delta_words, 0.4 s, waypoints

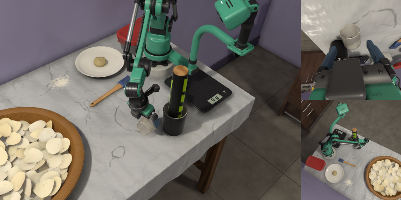R 15 771 663, 22 94 27, -79 0 62, 76. Camera 850, 3 72 69, 100 -4 0

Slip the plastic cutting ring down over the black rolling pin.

R left 1 down 25 away 1 tipaway 0
